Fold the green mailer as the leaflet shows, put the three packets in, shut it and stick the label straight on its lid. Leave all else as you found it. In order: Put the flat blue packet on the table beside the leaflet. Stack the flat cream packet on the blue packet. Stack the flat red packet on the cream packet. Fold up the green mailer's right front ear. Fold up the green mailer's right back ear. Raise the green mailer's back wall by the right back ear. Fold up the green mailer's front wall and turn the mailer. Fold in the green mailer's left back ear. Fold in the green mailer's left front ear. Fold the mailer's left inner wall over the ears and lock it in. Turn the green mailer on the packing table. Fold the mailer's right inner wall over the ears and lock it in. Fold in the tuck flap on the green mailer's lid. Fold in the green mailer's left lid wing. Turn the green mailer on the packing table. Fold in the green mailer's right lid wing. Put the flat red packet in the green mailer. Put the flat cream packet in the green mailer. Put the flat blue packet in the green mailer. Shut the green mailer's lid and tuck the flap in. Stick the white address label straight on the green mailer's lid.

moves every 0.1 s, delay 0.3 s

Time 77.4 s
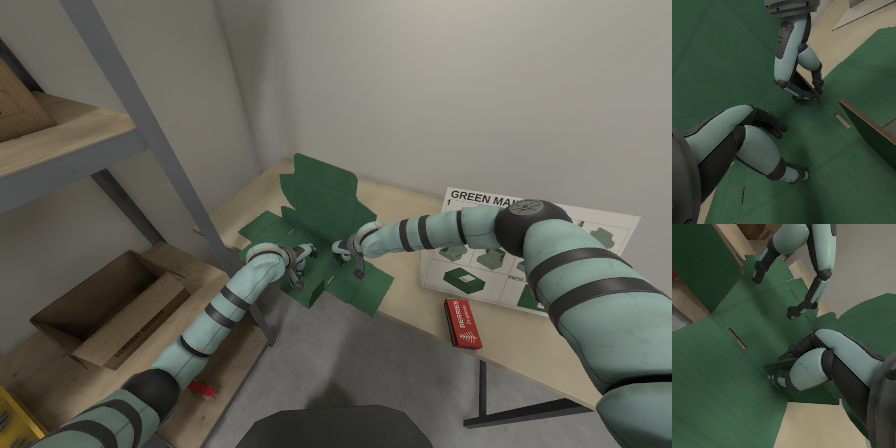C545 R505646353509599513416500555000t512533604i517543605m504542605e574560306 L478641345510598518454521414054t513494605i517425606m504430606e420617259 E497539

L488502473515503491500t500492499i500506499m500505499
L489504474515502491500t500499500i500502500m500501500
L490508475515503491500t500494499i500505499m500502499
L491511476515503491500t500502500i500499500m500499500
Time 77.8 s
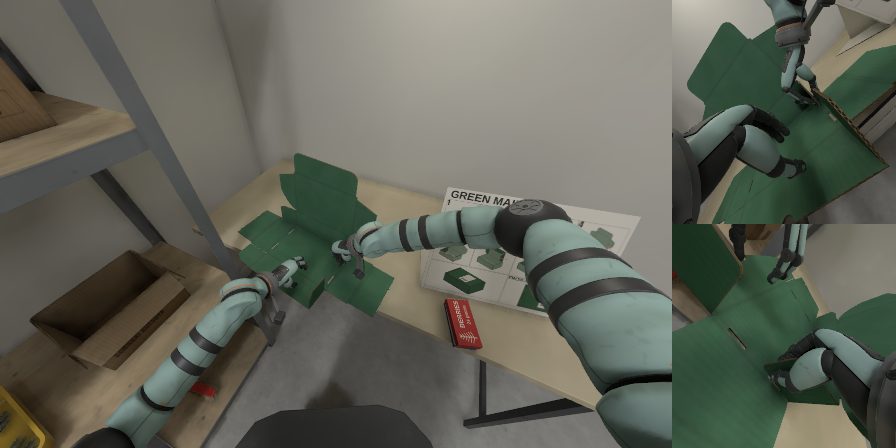C545 R505646353509599513416500555000t512533604i517543605m504542605e574560306 L473640334524589538455545423039t513486605i517434606m504436605e411621240 E497539

L495518482513502493500m500499500
L500525492510501495500
L509522507505501497500
L516513518
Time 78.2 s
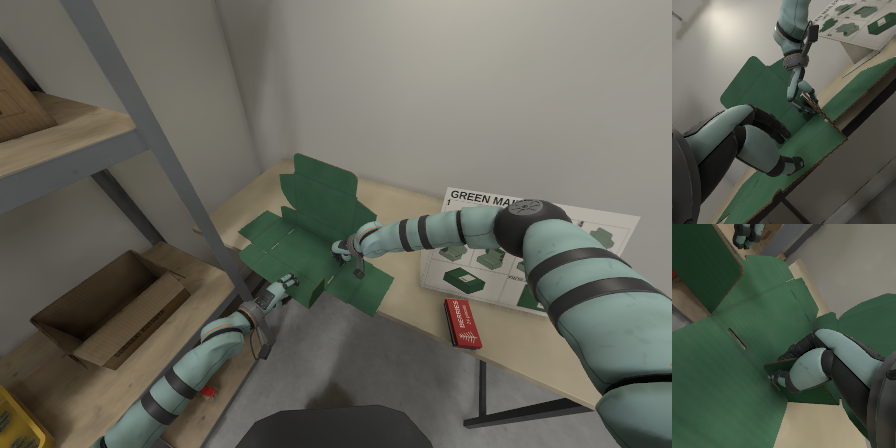C545 R505646353509599513416500555000t512533604i517543605m504542605e574560306 L469643324537574556460567437031t513482604i517439605m504438605e403619224 E497539

L513499515500500500500t500501500
L506488507t500497500i500502500m500502500
L501485501t500495500i500508500m500508500
L499487498498500501500t500499500i500506500m500505500
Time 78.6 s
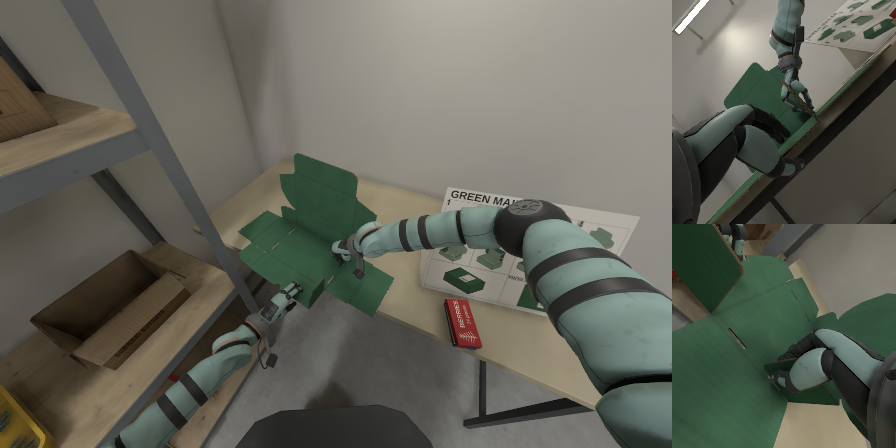C545 R505646353509599513416500555000t512533604i517543605m504542605e574560306 L473652326542567562463574445034t513484604i517437605m504437605e407621228 E497539

L500488499496500503500t500493499i500502500m500500499
L501487501495500504500t501485496i500505498m500500499
L503485503493500505500t502476492i500511496m500503498
L504484505491500505500t502477492m500505498
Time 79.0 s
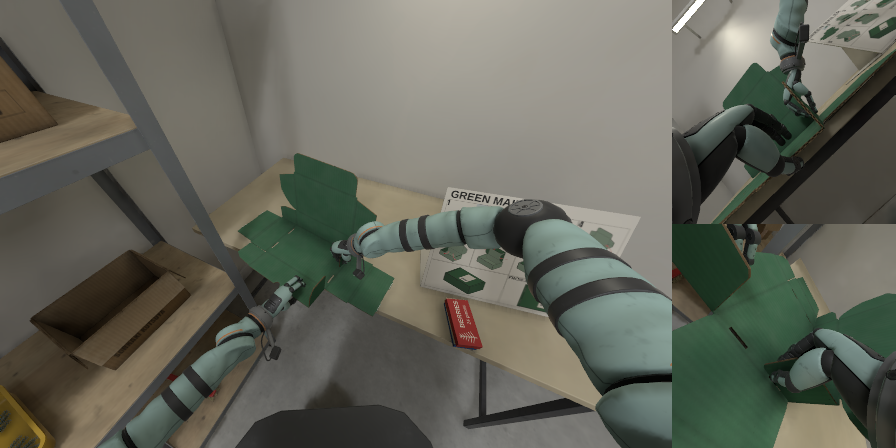C545 R505646353509599513416500555000t512533604i517543605m504542605e574560306 L474647328541568561462573444027t513482605i517443605m504442605e407621229 E497539

L505485507490500507500t502481493i500511497m500508498
L507486509488500509500
L509486511486500509500t502486494i500507498m500506499
L511487513485500509500t502483493
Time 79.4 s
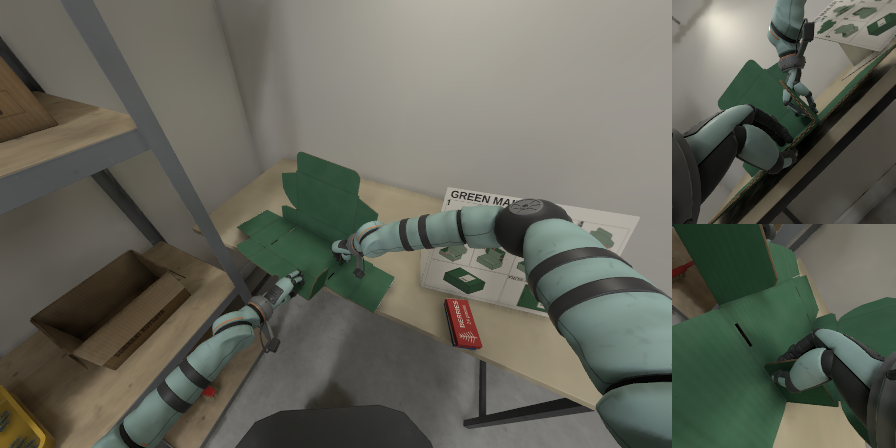C545 R505645353509599514416500555000t512533603i517543605m504542605e574560306 L474642329536577553457564436007t514467601i517451602m504444603e407621231 E497539

L512490514485500510500t502482493m500504500
L512492515485500511500t502483493i500502500
L512493514485500510500t502488496i500501501m500501501
L511495513486500509500t501494498i500500501m500498501
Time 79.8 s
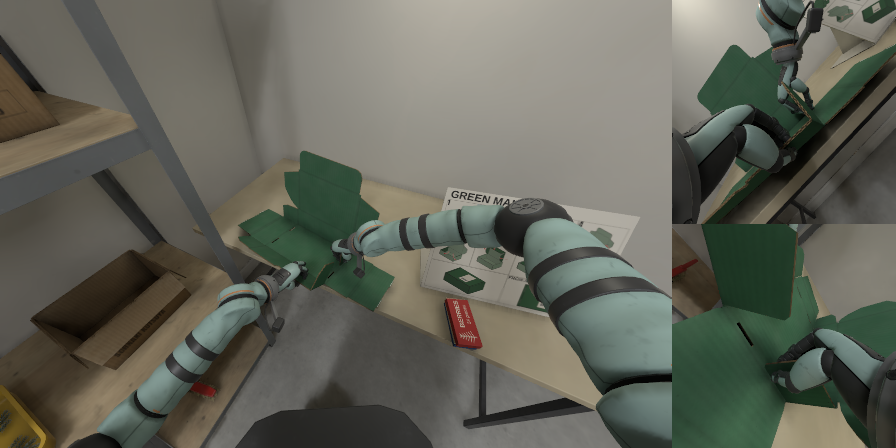C545 R506645354509599514416500555000t512533603i517543605m504542604e574560306 L477637333524590536450543425001t513467601i517456601m504451602e411620243 E497539

L510496511488500508500t501498500i500499501m500497501
L508497509489500508500t501500501i500497501
L506498507491500506500t501502501i500496501m500497501
L505499505494500504500t500507502i500494502m500497502
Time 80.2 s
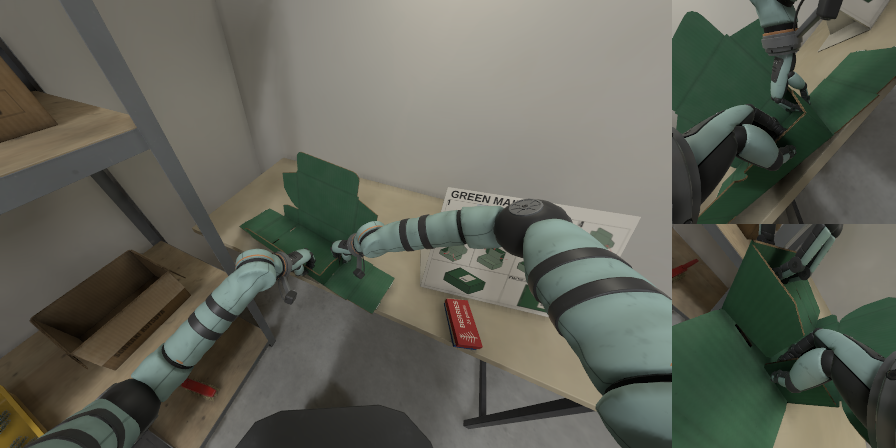C545 R505646353509599513416500555000t512533603i517543605m504542604e574560306 L480635338510598515445518418000t513465602i518454603m504452603e416615259 E497539

L503499502497500502500t501505501
hold
hold
L502498499500500500500t502495499
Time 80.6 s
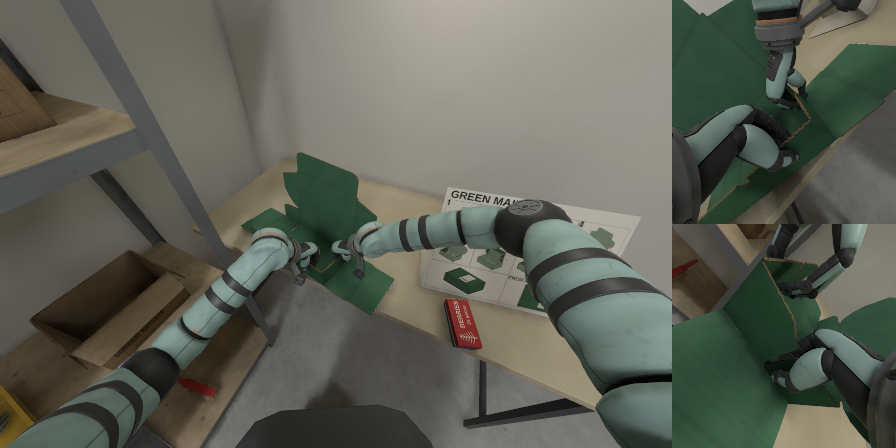C545 R505646353509599513416500555000t512533603i517543605m504542604e574560305 L482635340501600501444502417012t512474605i518450604m504449604e421611268 E497539

Lt502494499
Rt507529484i499482490m500489494 L501499500500501500500t502493499
Rt508533480i499479488m501488493 L501499502500503500500t502492498
R499501497501500499500t508534478i498478487m500487492 L502499504500504499500t503491498
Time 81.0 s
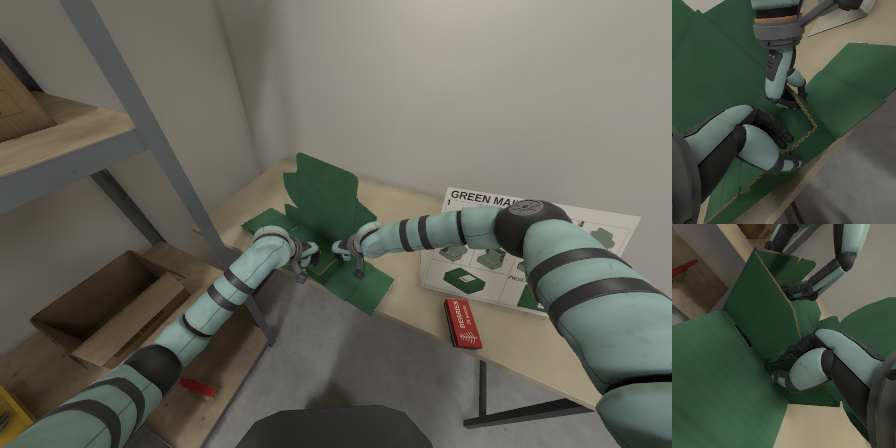C545 R505646353509599513416500555000t512533603i517543605m504542604e574560305 L482635340500600500444500417020t512480605i518447606m504447605e422611269 E497539

R499502497506500495500 L502499502500503499500t503490498
R498502497512501492500m501487493 Lt502489498
R498502496515502490500 Lt502489498
R498502497515502490500 Lt502489498
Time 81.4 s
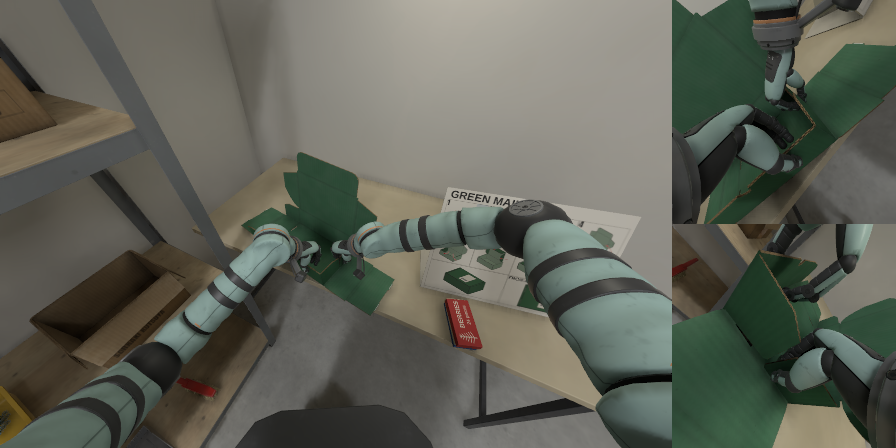C545 R505646353510598514416500555000t512533603i517543605m503542604e574561305 L483635341500600500441500419019t512479605i518447606m504447605e421610270 E497539

R498503498515502490500 Lt502489497
R498503498515502489500e488515499 L500499501
R498503497515502489500 L495500504t502490497
R498503497516501489500m501486491 L490501507
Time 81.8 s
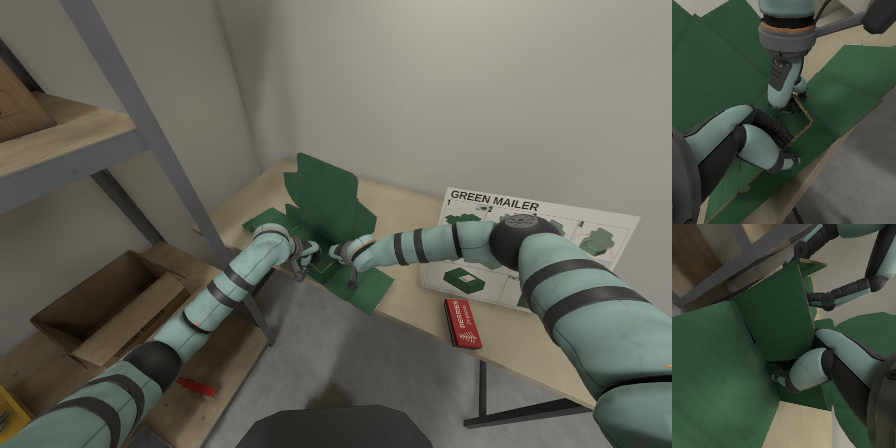C545 R505646353524591533418501557000t513533603i518543605m504542605e574568304 L482635341500600500440500420016t512476605i518447606m504447605e421610270 E497539

R499502498516501489500 L489501507t502492498
R499503497515502489500t504533479i497477486m501488492 L488501507t500498500i500504500m500504500
R499506497510501492500 L487502508t499502501i500506500m500505500
L487503508500500500500t498504501m500505500
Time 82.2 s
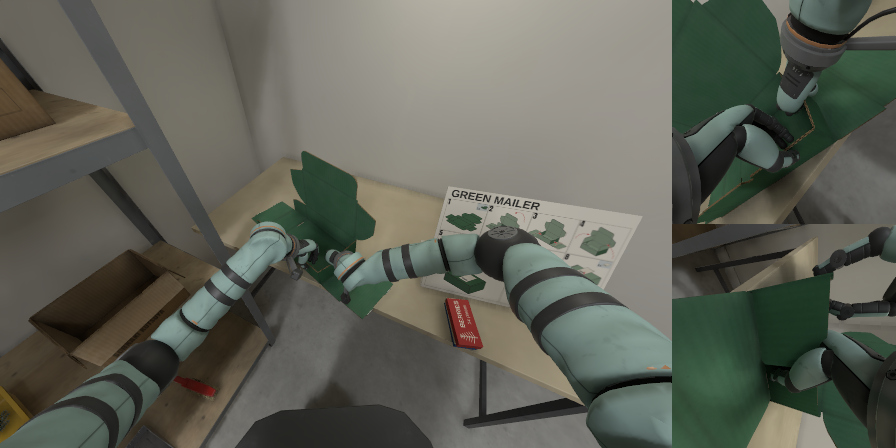C545 R505646353538577552419500559000t514533603i518543605m504541605e570573303 L480636343500600500440500420012t514472604i518447606m504447605e420609270 E497539

L491502505i500506500m500506500
R500509498 Li500506500m500501500
Lt500495499i500503499m500502499
Lt502482494i499510495m500505497
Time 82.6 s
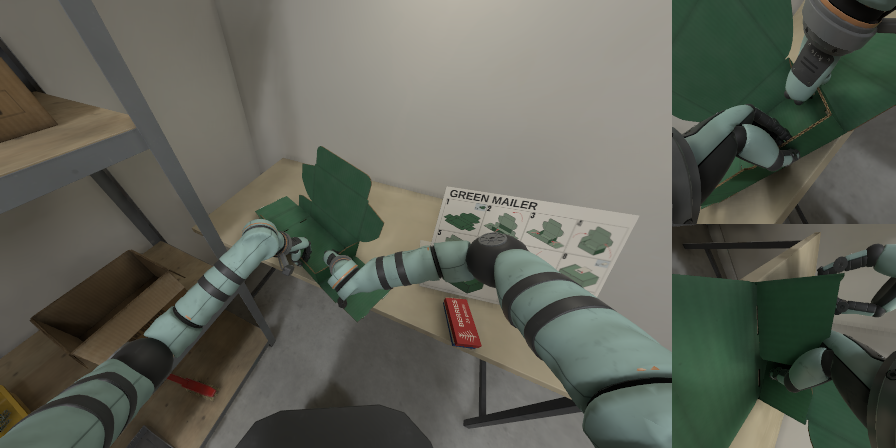C545 R505645354542569558420498560000t516534603i518544605m503541605e567576303 L475637347500600500440500420008t514472604i518452606m504451606e417608271 E497539

Lt504470486i498518489m501510494
Lt505467481i498522485m501513493
L499499500t504470482
R501509498506501494500 Lt505469482i498522487m499512494
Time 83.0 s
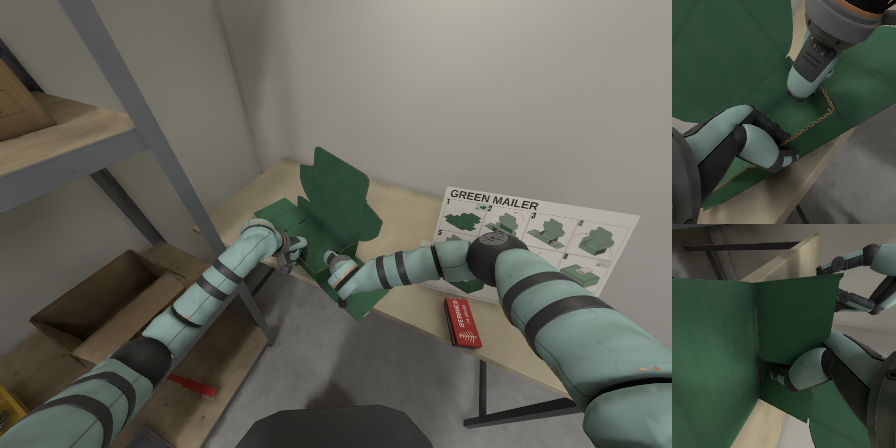C545 R504645354542570558420499560000t516534603i518544605m503541605e567576303 L474637347500600500440500420002t513469604i518456606m503453605e417608271 E497539

Lt505469481
hold
hold
R500509498505504494500 L499500501500505500500
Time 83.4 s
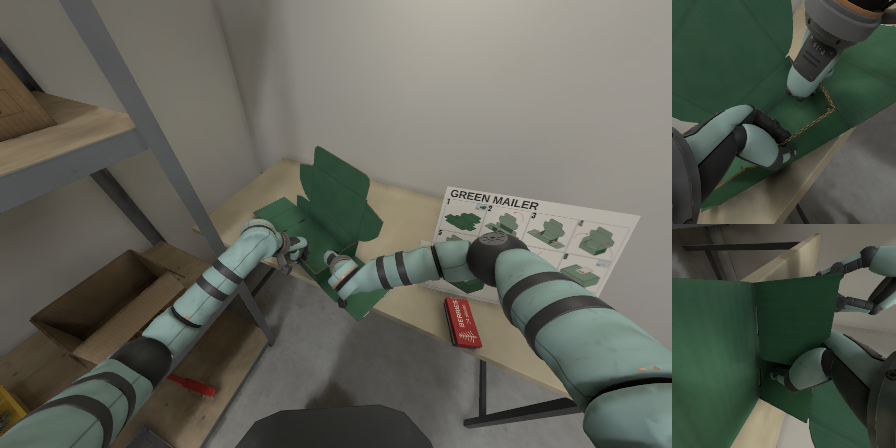C545 R504645354542570558420498560000t516534603i518544605m503541605e567576303 L474637347500600500440500420000t513466603i518458604m507455604e417608271 E497539

R500509498505507493500e484513496 L500502501500509500500
R500509498505508493500 L501502500500511500500
R500509497506508494500 L501502500499510500500
R500509496506508494500 L503502501499506500500
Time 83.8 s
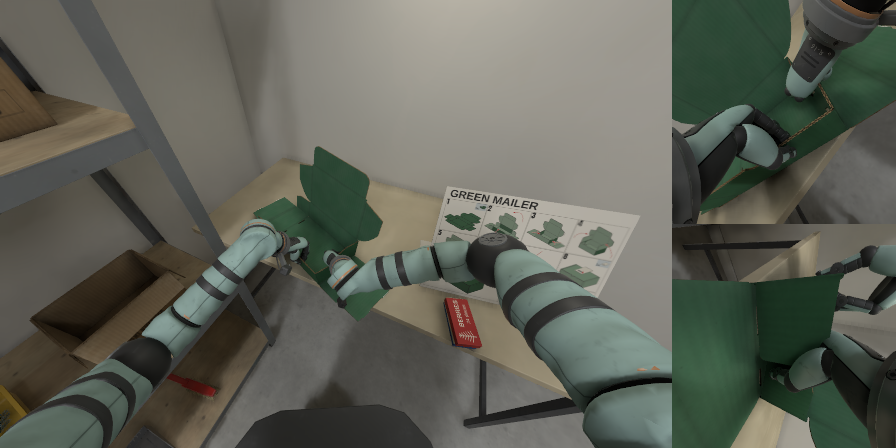C545 R504645354543570557421499561000t516534603i518543605m503541605e567577303 L474637347500600501437501422000t512466603i517458604m504455605e416608271 E497539

R501509497505508493500 L505501502
R500509497505505493500
hold
hold
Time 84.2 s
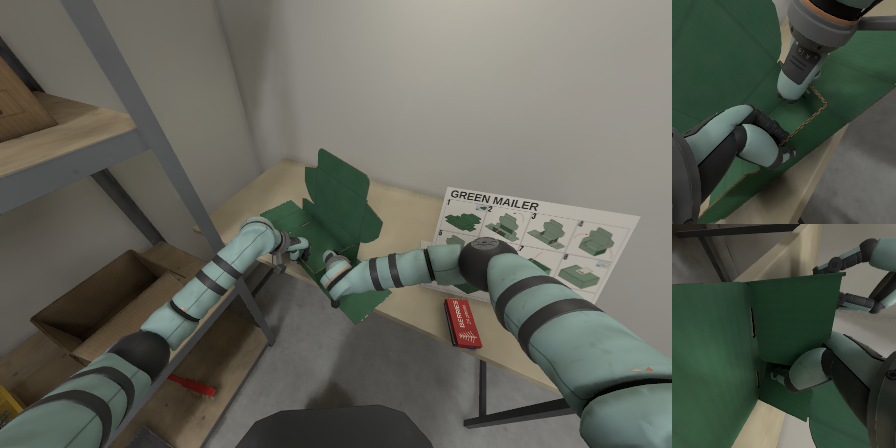C545 R505645354549570552428499569000t516534603i518544605m503541605e565579302 L475638348500600500428500431000t512466603i517457604m503456604e417606273 E497539

R502505498502503498500 L501502500500505500500
R502503499500505500500 L500503500500508500500
R501501500499506501500 L500503500500506500500
R502500500498506502500
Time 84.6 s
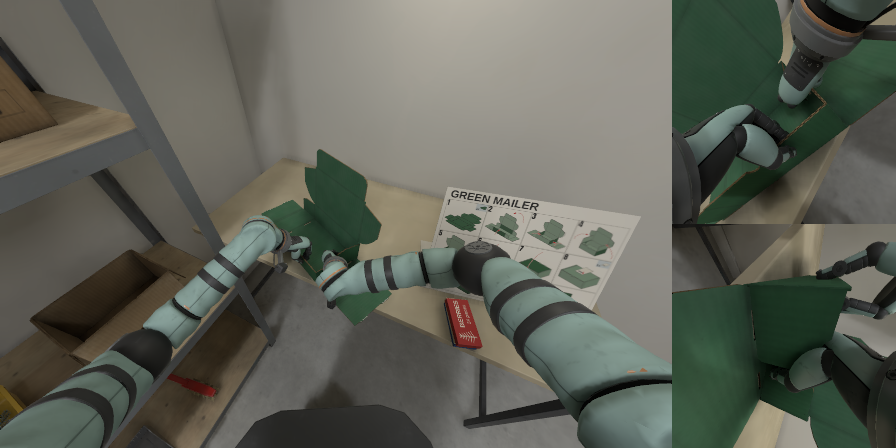C545 R505645353553568550431500572000t515534603i518544605m503541605e563580302 L476638348500600500427500431000t512466603i517457604m503456604e417606274 E497539

L501503500
R502500498 L502503501
R502501497 L503503501
R502501497 L504503501
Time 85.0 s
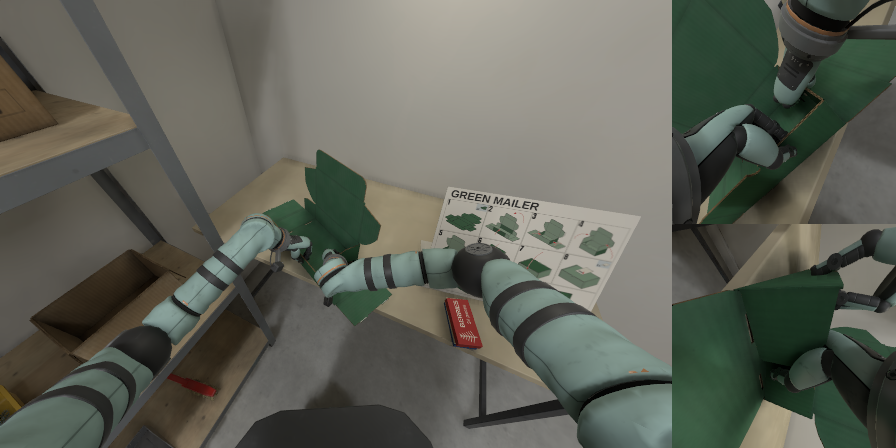C545 R505646353553573543437500578000t515534603i518543605m503541605e563581301 L476638348500600501422501438000t513466603i517457605m503456604e417605275 E497539

R501501498 L503503501
R501501499500501499500
hold
R500500499500500499500
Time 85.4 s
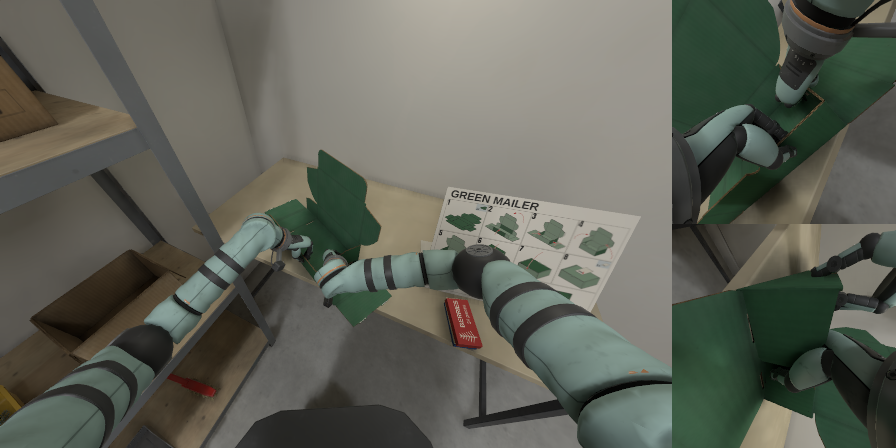C545 R506646352553573543437500578000t515534603i518543605m503542605e563582301 L476638349500600501422501438000t513466603i517457605m503456604e418604275 E497539

hold
R501501500502501498500
R501503499503503496500
R501504499503503495500 L501502500500502500500
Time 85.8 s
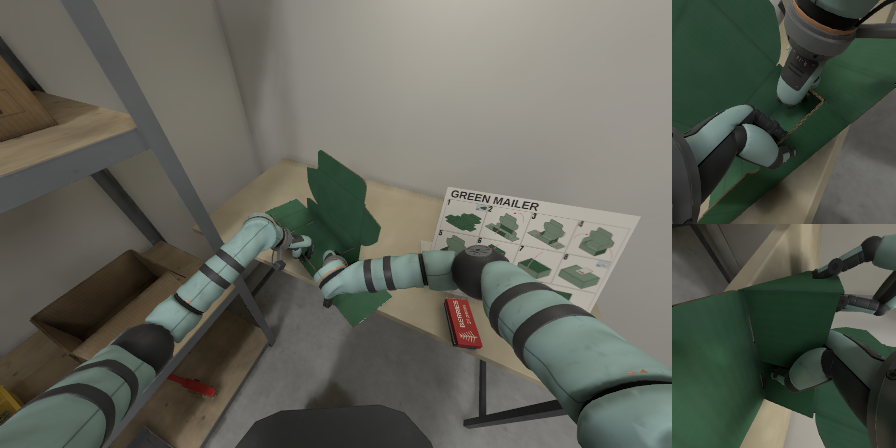C545 R506646352554572543438500578000t515534603i518543605m503542605e563582301 L477638349500600501422501438000t513466603i517457605m503456604e418604276 E497539

R503505499503502495500 L502501500500503500500
R510505498502497495500e503499501 L509501495500498500500
R518506497500492495500e516493503 L517501489499492500500
R523505498500490495500e521491502 L522501487499490501500
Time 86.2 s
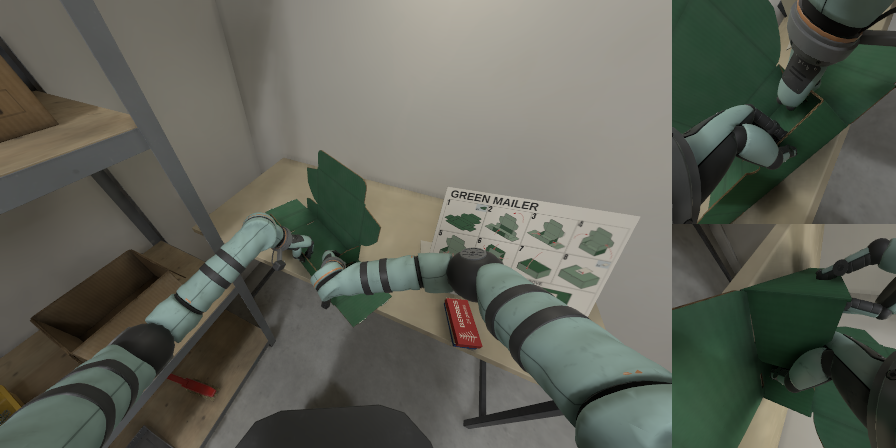C545 R506646352558569544440500580000t515534603i518543605m503542605e561584300 L477638349500600501421501439000t513466603i517457605m503456604e418604276 E497539

R524505500500489495500 L523501488500489501500
R524505504500488495500 L523501491500487500500
R522505508500487495500 L522501493500486500500
R520505511500487495500 L521501496500486500500
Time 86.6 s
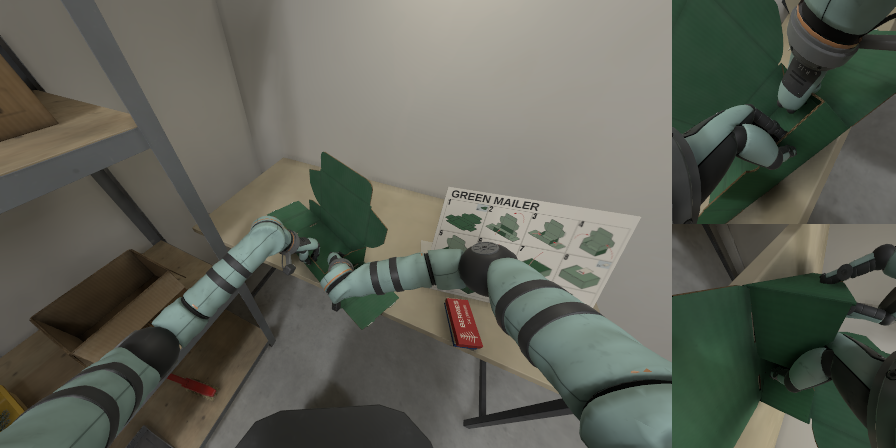C545 R511646352555568549432502573000t516535603i518544605m503541605e567580301 L483638346500600500426500433000t512466602i517457605m503455604e421606275 E497539

R519504514500486495500 L521501498500486500500
R517504517500486495500 L520501500500485500500e520502502
R515504519500486495500 L519501503499485500500e516497507
R512504522500485495500 L517501505499485500500e514493510
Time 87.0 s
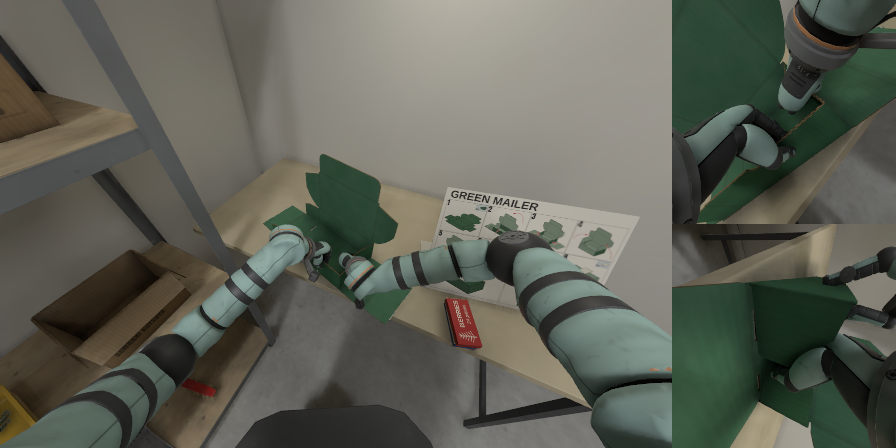C545 R518646354547567557419507559000t516535603i518544605m503540604e576573303 L491638344500600501441501419000t512465602i517457605m503455605e428610273 E497539

R510504523501485495500 L516501506500484500500e514492511
R508504523502485497500 L515501506500484500500e515491511
R506504523502485498500 L514501506500484500500e517491510
R505504523502485498500 L514501507500484500500e521493507
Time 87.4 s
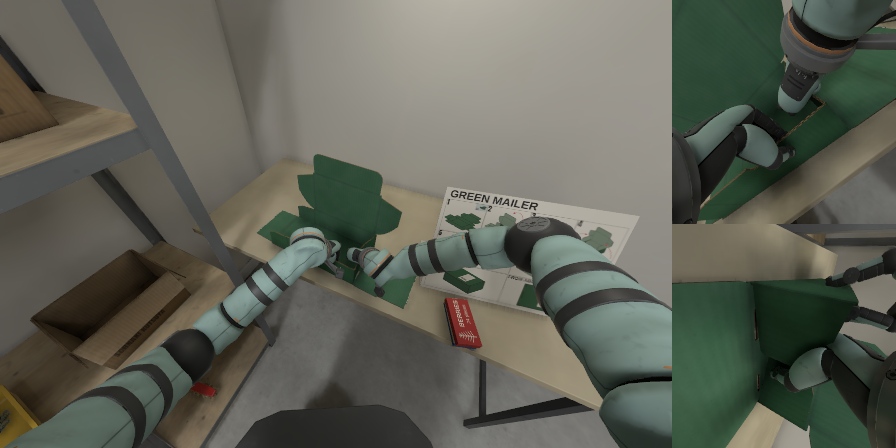C545 R522646362536567565408512538000t517535603i518545605m503540604e580566304 L499638345500600500461500408000t512465602i517457605m503455605e435608276 E497539

R503503522502484498500 L513501507500484500500
R501503520502484499500 L512501506500484500500
R500504518502485499500 L511501505500485500500
R499503515503485499500 L511501503500485500500e521491504
